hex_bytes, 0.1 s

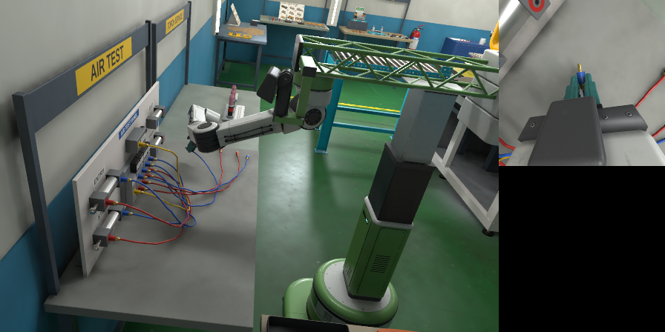R -179 864 1664, -39 86 32, 63 0 78, 14. Base. Camera 953, 6 49 87, 99 -12 0

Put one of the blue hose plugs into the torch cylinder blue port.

8327447E387A80372FFFF800800800
